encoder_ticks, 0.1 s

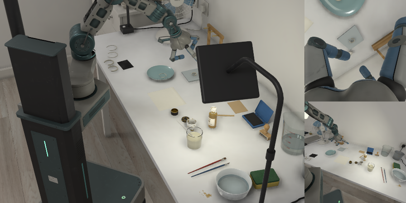R joints -21 77 29 102 -10 22 -14, 545 -336 133, 38 -28 -88, 71 -52 47, 40, tips 0 -30 128, 124 0 138, 0 29 127, -124 0 139. Torso joints 549. Camera -1228 -946 1213, 73 34 -59, 40 -91 -2
1810,2926,2376,3209,1935,2303,1886,40,0,-30,128,124,0,138,0,29,127,-124,0,139,549

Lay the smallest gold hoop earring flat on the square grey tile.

done
